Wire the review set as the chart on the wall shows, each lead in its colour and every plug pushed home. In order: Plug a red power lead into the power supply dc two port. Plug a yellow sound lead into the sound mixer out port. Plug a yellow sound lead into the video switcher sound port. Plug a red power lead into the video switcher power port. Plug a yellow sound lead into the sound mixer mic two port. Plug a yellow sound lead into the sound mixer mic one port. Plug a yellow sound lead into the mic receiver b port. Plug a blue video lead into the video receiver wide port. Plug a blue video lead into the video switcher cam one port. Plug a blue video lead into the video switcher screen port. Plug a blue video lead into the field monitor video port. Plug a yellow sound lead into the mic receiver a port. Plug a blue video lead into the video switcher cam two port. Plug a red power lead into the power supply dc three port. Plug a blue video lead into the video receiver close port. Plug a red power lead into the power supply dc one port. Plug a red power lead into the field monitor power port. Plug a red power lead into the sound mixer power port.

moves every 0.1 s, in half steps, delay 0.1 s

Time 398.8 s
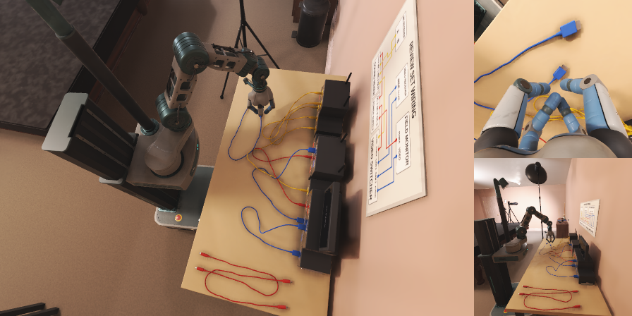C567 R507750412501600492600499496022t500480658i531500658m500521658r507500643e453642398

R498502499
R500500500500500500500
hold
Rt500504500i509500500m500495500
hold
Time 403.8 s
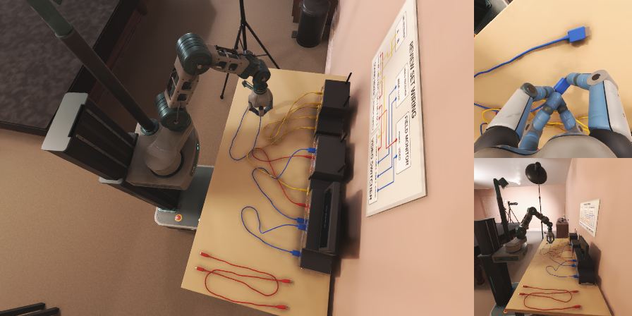C567 R507753413500600492600500504001t500490658i547500658m500510657r508500642e455643399

hold
Rt500501500i494500500m500494497
Rt500502500i495500501m500492496
Ri495500501
Rt500504498i495500500
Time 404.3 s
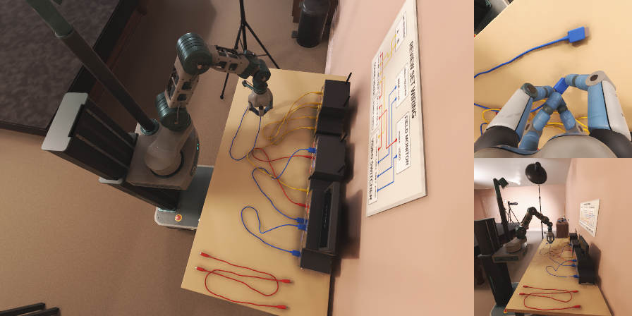C567 R507753413500600492600500503002t500489659i543500659m500510657r508500642e455643399

Rt500505497i493500500
Rt500506496i493500499
Rt500506495i493500499
hold
hold
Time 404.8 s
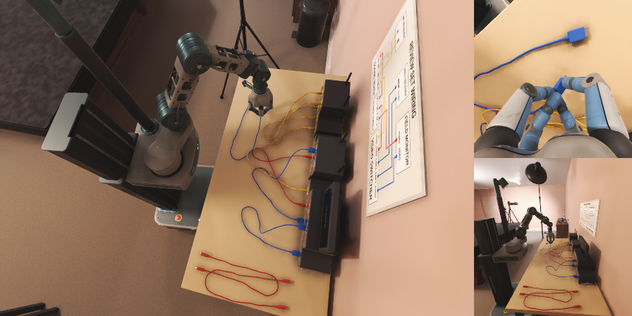C567 R507753413500600492600500503000t500490656i535500658m500510657r509500642e455643399

hold
R505494489502508501500
R510488474502518499500
R518478451505532497500
R523472436507544498500
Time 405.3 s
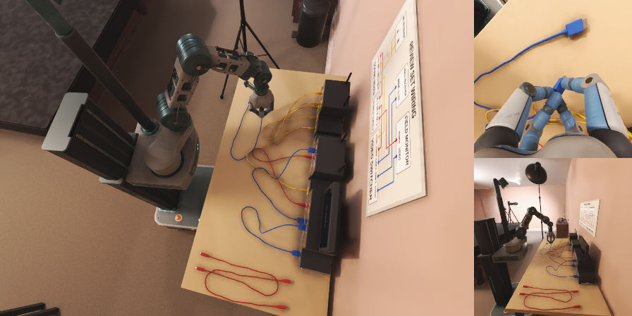C567 R509751408500600494600499491000t500490656i534500658m500509657r509500642e455641396

R527466416507556498500
R525464401507566498500
R517468392507570498500
R505474389506570495500
R493482388506570495500
